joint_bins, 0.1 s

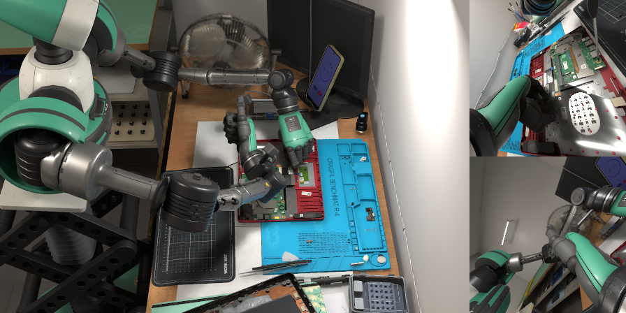R joints 88 22 -120 78 30 75 140, 361 79 210, -88 39 28, 44 89 10, 0, tips 54 100 77, 23 46 56, 5 44 53, -12 42 47, -29 41 45. L joints 41 23 -29 79 65 -76 -55, 547 111 10, 1 -1 -100, -26 97 -2, 1, tips 18 -35 107, 18 -59 108, 6 -43 74, -10 -40 66, -22 -39 60. Torso joints 223. Base. Camera 439 -1183 1246, -2 73 -68, 100 -3 -6

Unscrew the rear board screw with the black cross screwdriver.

129 129 128 130 128 127 129 0 128 128 128 128 128 128 128 128 128 128 128 128 128 128 128 128 128 128 128 128 128 128 4 128 128 128 128 128 128 128 128 128 128 128 128 128 128 128 128 128 128 128
